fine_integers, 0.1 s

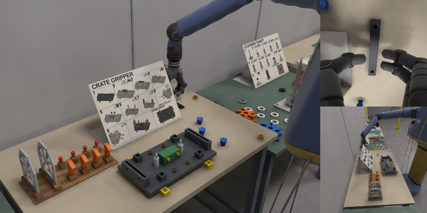R 857 -428 40, 1 1 -100, -26 -97 -1, 32, tips 0 -28 158, 15 26 160, -15 27 160. Base. Camera 36 977 919, 47 -73 -50, -84 -55 1
85656,-42758,4025,-31042,4139,-71,3191,0,-2790,15812,1517,2637,16013,-1517,2666,16039,0,0,0

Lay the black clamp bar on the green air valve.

85718,-42764,2094,-31039,4136,-91,3201,0,-2850,15858,1517,2649,16004,-1517,2748,16037,-4,-3,-2
